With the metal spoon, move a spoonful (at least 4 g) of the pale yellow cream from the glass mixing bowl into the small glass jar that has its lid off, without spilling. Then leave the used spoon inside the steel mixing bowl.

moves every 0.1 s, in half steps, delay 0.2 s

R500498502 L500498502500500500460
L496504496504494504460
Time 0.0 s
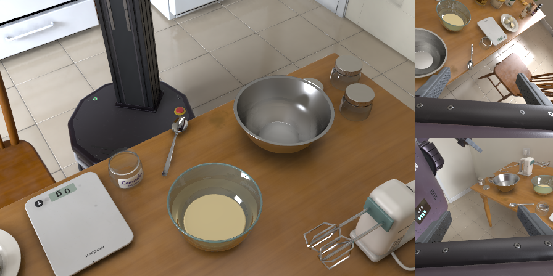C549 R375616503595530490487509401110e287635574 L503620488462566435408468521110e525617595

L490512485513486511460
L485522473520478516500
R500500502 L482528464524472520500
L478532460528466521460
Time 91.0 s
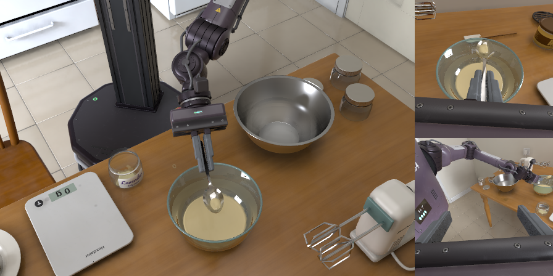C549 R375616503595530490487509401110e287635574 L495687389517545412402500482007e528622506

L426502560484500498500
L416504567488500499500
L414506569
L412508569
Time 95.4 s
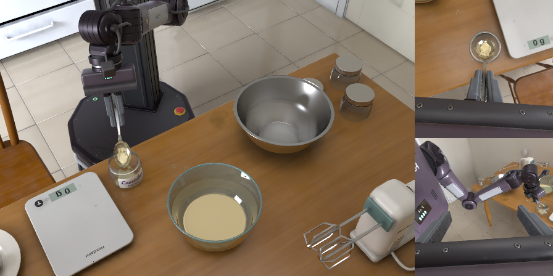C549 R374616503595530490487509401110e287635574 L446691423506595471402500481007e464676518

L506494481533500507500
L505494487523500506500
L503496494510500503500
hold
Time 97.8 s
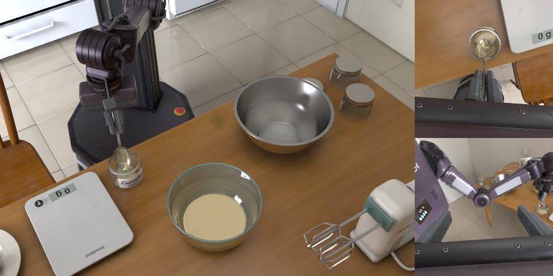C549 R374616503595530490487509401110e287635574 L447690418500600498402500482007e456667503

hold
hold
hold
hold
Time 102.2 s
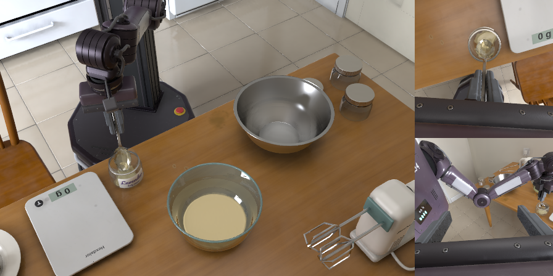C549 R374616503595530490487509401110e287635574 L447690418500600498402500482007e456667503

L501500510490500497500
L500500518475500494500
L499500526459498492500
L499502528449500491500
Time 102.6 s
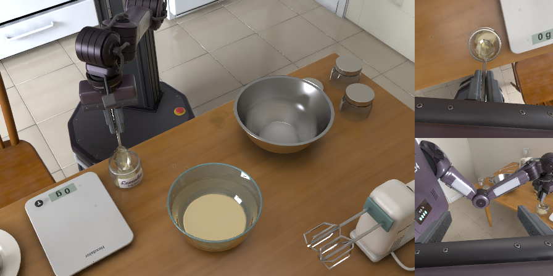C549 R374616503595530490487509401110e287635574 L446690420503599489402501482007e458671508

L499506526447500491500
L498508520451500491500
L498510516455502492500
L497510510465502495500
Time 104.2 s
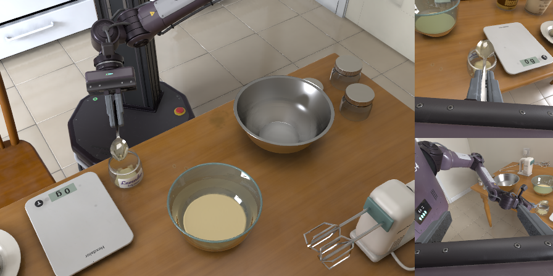C549 R375616503595530490487509401110e287635574 L444696428516550415402500482007e514634496

L504500502490500497500
L502500504
hold
hold
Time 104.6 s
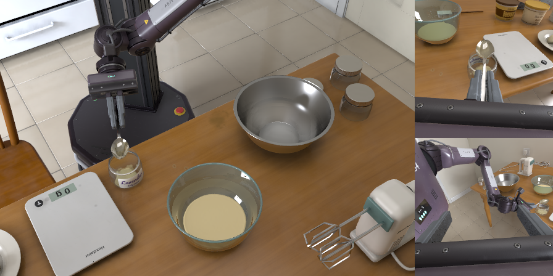C549 R374616503595530490487509401110e287635574 L445696427516542411402500482007e507628488

hold
hold
L500500502
hold
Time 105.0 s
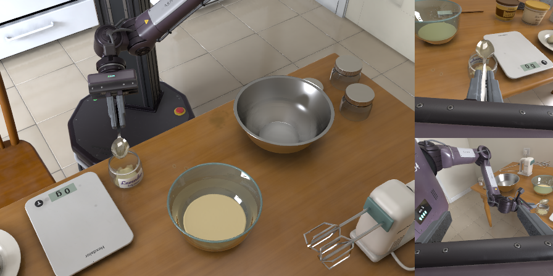C549 R375616503595530490487509401110e287635574 L445696427517543411402500482007e507629488

hold
L508488497496500500500
L517480490
L528478483496500498500
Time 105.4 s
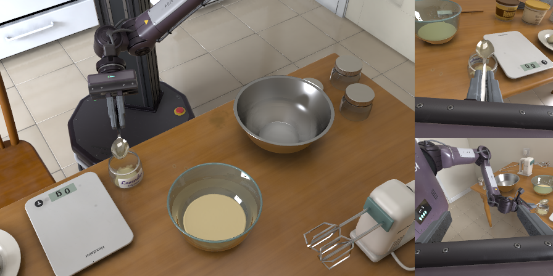C549 R374616503595530490487509401110e287635574 L445696426516542411402500482007e507628488

L540480476
L547480469496500500500
L555484464
L562484460
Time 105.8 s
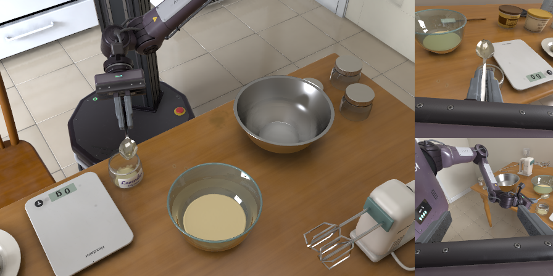C549 R374616503595530490487509401110e287635574 L453691421517540410402500482007e515627493

L568484455
L571484451
L575484448502500500500
L577486446504500500500
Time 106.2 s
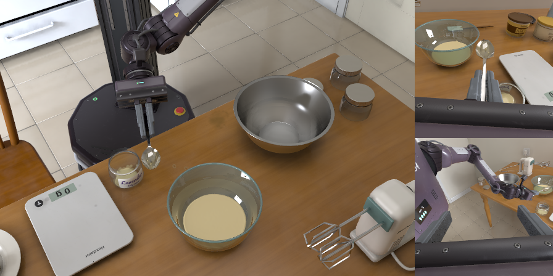C549 R375616503595530490487509401110e287635574 L468688410517539410402500482007e525625503

L577486446506500501500
L575488448508500501500
L571490449514500503500
L566496451527500505500
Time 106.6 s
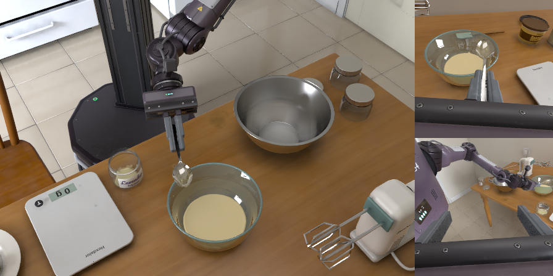C549 R375616503595530490487509401110e287635574 L485686398517543411402500482007e529622508

L556502458537500506500
L534508477541500506500e474490460
L511516493545500508500
L502528500551500509500
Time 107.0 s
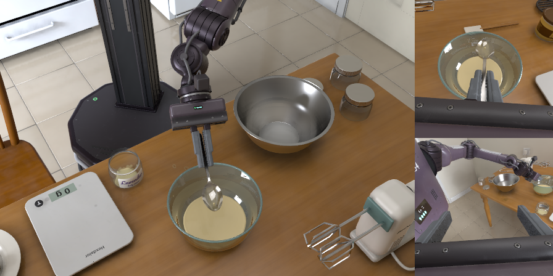C549 R375616503595531490487509401110e287635574 L497687388514565425402500482007e527620504

L502538502555500509500
L500538500549500507500
L500534498539500506500
L502532498529500505500e407490435
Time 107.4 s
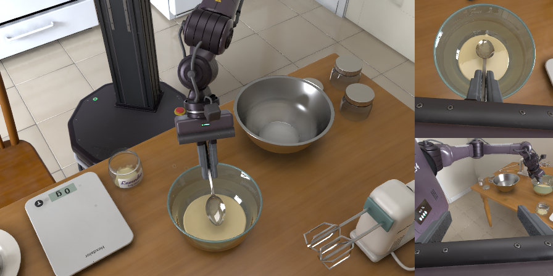C549 R375616503595531490487509401110e287635574 L497694388508589455402500482007e513620490

L505526493514498503500
L507518485
L507518487494500497500
L507510487487500495500
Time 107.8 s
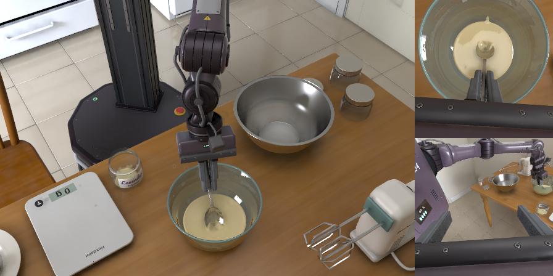C549 R375616503595530490487509401110e287636574 L498701385506594468402499481007e498619480

L507498489478500496500
L503484492467500495500
L503476494463500494500
L501474494463500494500
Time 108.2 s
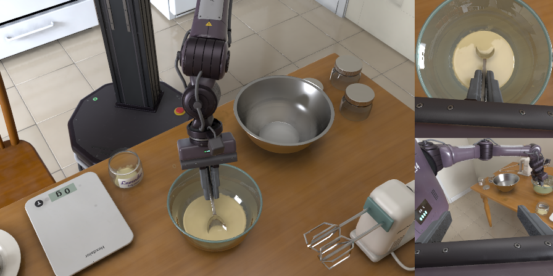C549 R375616503595530490487509401110e287636574 L499701382509588453402500481007e508621486

L499474494461500494500
L500470496453500491500
L498462500443502490500
L497460508445502491500
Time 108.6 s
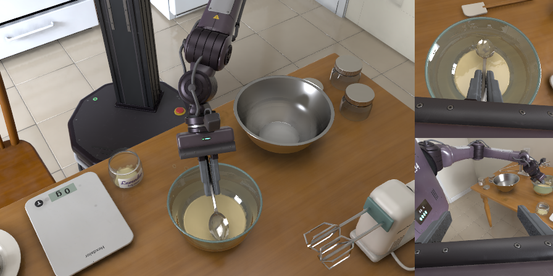C549 R375616503595530490487509401110e287636574 L499695380514568428402501481007e520622496

L498468518463500494500
L496480522
L494486521502500500500
L496488519512500501500
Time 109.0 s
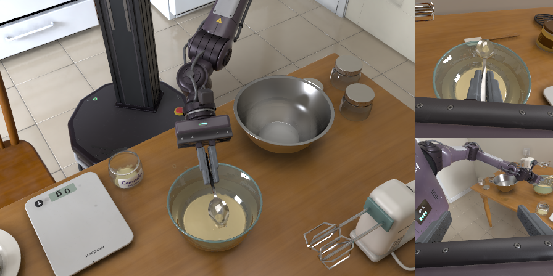C549 R375616504595530490487509401110e287635574 L498689383516545412402500482007e526622504

L497488514514500503500
L499492512512500503500
hold
hold
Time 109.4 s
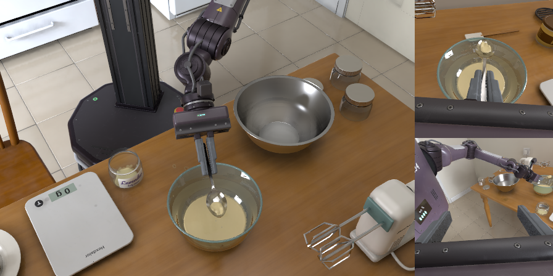C549 R375616503595530490487509401110e287635574 L498687386516553417402500482007e528620505

hold
L498498502500500500500
hold
hold
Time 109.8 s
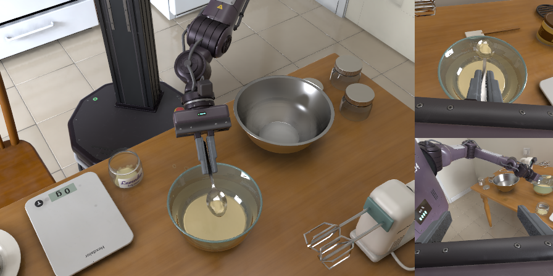C549 R375616503595530490487509401110e287635574 L498687387516554417402500482007e528620505

hold
hold
hold
hold
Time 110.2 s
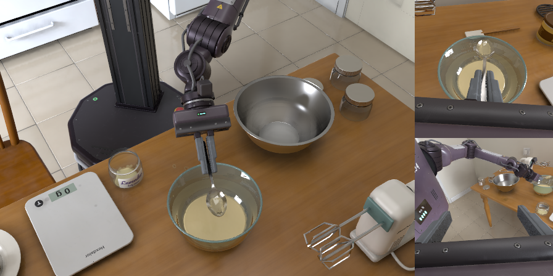C549 R375616503595530490487509401110e287635574 L498687387516554417402500482007e528620505

hold
hold
hold
hold
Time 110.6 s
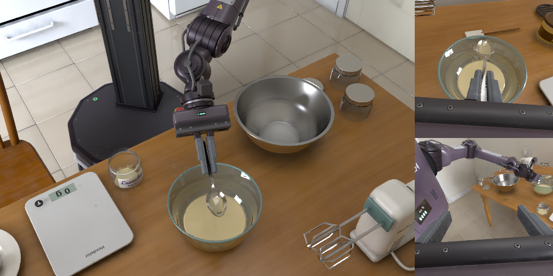C549 R375616503595530490487509401110e287635574 L498687387516554417402500482007e528620505

hold
hold
hold
hold
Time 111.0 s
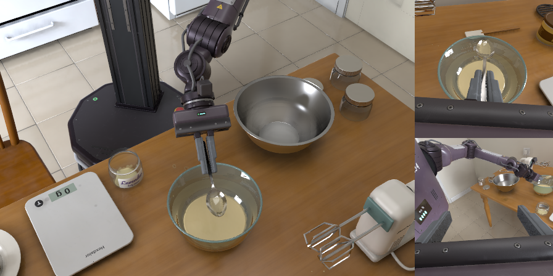C549 R375616503595530490487509401110e287635574 L498687387516554417402500482007e528620505

hold
hold
hold
hold
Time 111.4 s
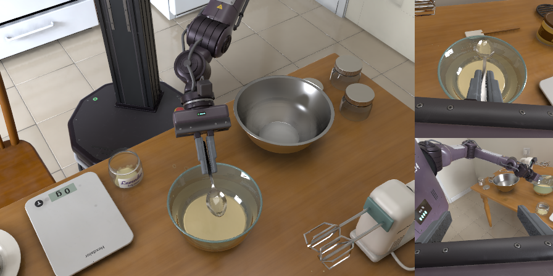C549 R375616503595530490487509401110e287635574 L498687387516554417402500482007e528620505

hold
hold
hold
hold
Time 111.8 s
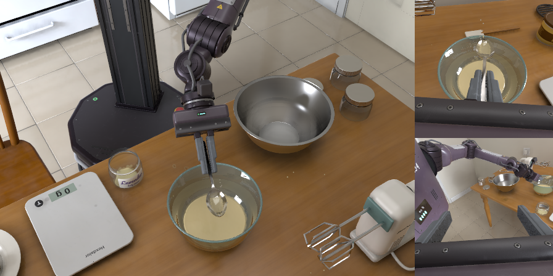C549 R375616503595530490487509401110e287635574 L498687387516554417402500482007e528620505

hold
hold
hold
hold
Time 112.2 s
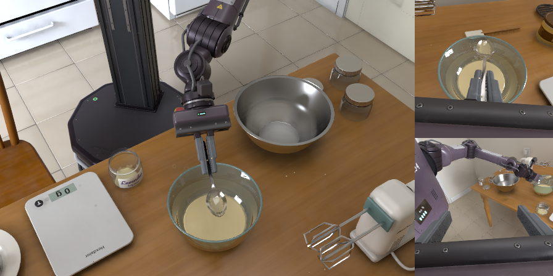C549 R375616503595530490487509401110e287635574 L498687387516554417402500482007e528620505

hold
hold
hold
hold
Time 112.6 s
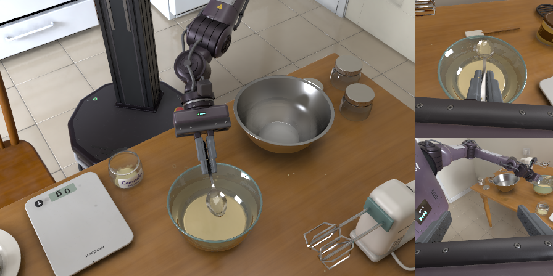C549 R375616503595530490487509401110e287635574 L498687387516554417402500482007e528620505

hold
hold
hold
hold
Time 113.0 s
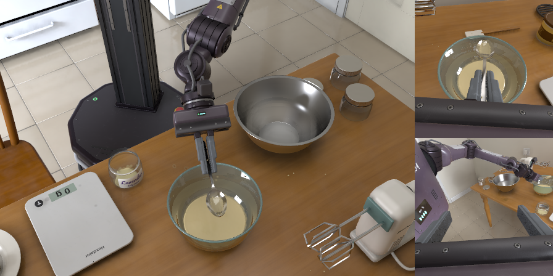C549 R375616503595530490487509401110e287635574 L498687387516554417402500482007e528620505

hold
hold
hold
hold
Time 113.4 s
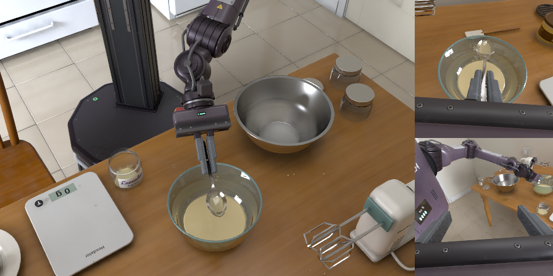C549 R375616503595530490487509401110e287635574 L498687387516554417402500482007e528620505

hold
hold
hold
hold
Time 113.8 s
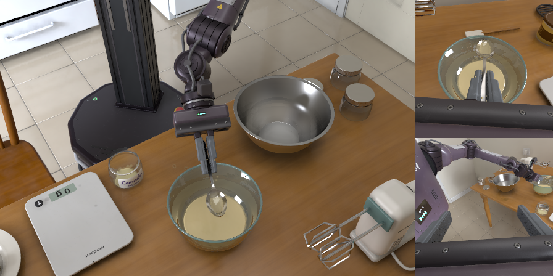C549 R375616503595530490487509401110e287635574 L498687387516554417402500482007e528620505

hold
hold
hold
hold
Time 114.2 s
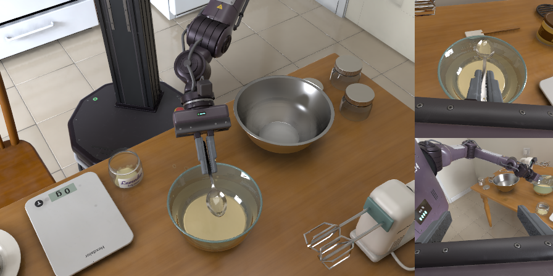C549 R375616503595530490487509401110e287635574 L498687387516554417402500482007e528620505

hold
hold
hold
hold
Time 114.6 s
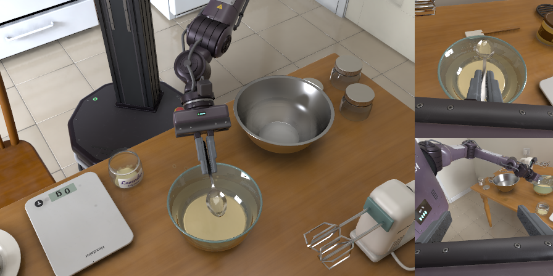C549 R375616503595530490487509401110e287635574 L498687387516554417402500482007e528620505

hold
hold
hold
hold
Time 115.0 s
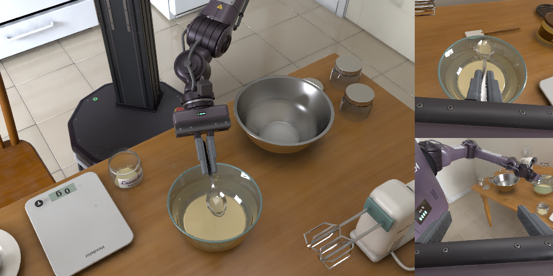C549 R375616503595530490487509401110e287635574 L498687387516554417402500482007e528620505

hold
hold
hold
hold
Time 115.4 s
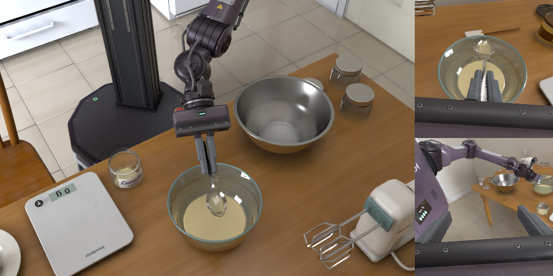C549 R375616503595530490487509401110e287635574 L498687387516554417402500482007e528620505

hold
hold
hold
hold
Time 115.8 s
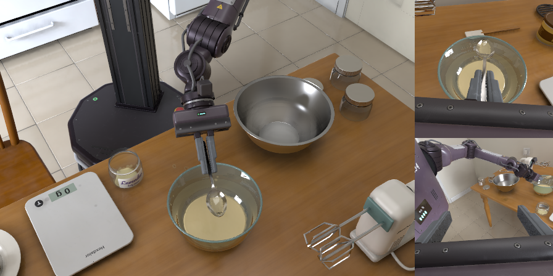C549 R375616503595530490487509401110e287635574 L498687387516554417402500482007e528620505

hold
hold
hold
hold
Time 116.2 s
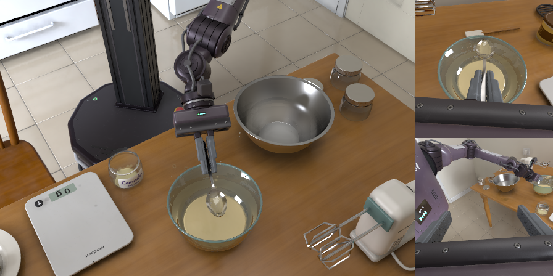C549 R375616503595530490487509401110e287635574 L498687387516554417402500482007e528620505

hold
hold
hold
hold
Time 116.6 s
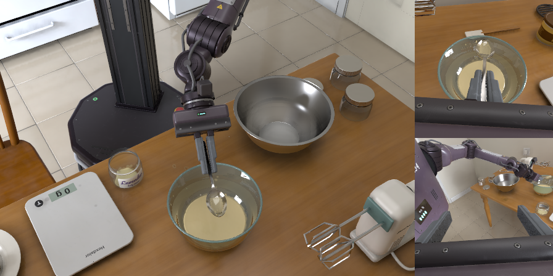C549 R375616503595530490487509401110e287635574 L498687387516554417402500482007e528620505

hold
hold
hold
hold
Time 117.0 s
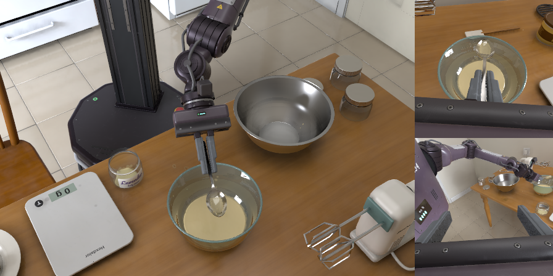C549 R375616503595530490487509401110e287635574 L498687387516554417402500482007e528620505

L498496504496500500500
L495496507490500499500
L487498511486500497500
L478498518481500496500
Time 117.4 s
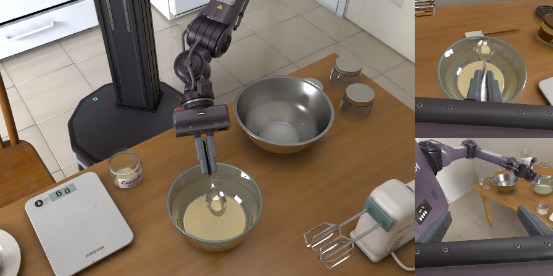C549 R375616503595530490487509401110e287635574 L497687387516551416402500482007e528620506

L459496534480500496500
L440498548480500496500
L428502559483500496500
L416504567488500497500
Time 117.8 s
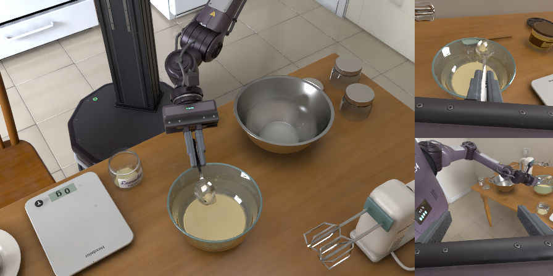C549 R375616503595530490487509401110e287635574 L486687395517537409402500482007e528623506

L412506569
L412508569
L414512569
L414514567502500502500
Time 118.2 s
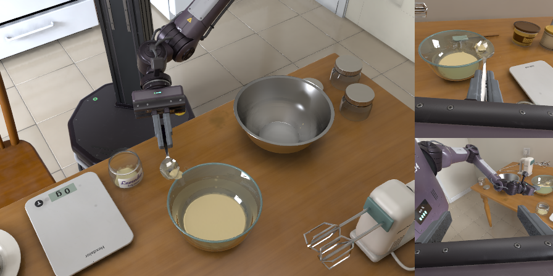C549 R375616503595530490487509401110e287635574 L467689411517534407402500482007e524627502

L420516562506500501500
L429516557508498501500
L442520548512498503500
L453522537515500505500
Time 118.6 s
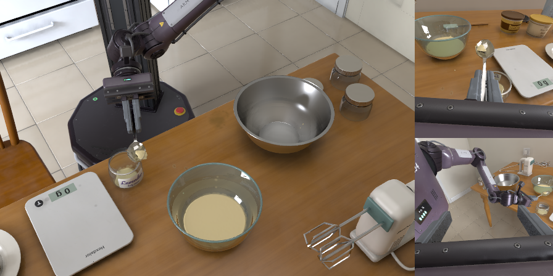C549 R375616503595530490487509401110e287635574 L452693422517538409402500482007e512632493

L472520525514500503500
L487516515510500503500
hold
L500500502502502502500
